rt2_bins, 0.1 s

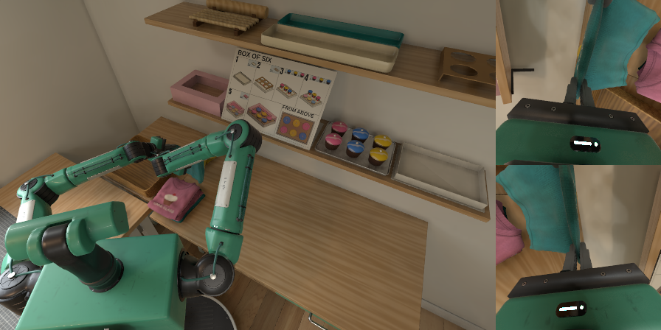R 637 -139 252, 69 -46 -56, 47 -32 83, 7. L 712 -32 257, 64 -52 -56, -46 32 -83, 8. Base. Camera -168 -319 1091, 66 -6 -75, -9 -100 0

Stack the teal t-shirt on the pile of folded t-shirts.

0 126 129 123 128 128 128 246 126 130 123 128 128 128 243 128 128 128
